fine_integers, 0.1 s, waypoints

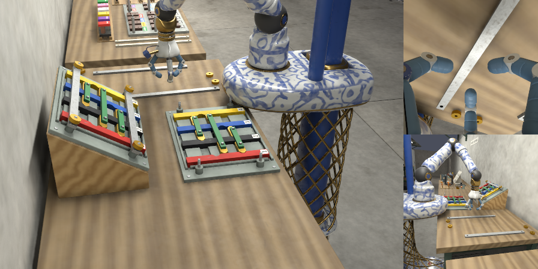R 413 -63 68, 0 2 -100, 3 -100 -2, 49, tips 0 -33 134, 28 16 134, -28 16 133. Base. Camera 584 1561 784, -15 -85 -51, -98 18 0
41297,-6272,6771,-31252,-492,0,4939,0,-3320,13366,2807,1635,13368,-2810,1613,13340,0,0,0

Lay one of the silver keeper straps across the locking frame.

41269,-6710,5846,-31283,-584,-26,4917,0,-3315,13367,2863,1689,13347,-2827,1601,13324,18,-36,0
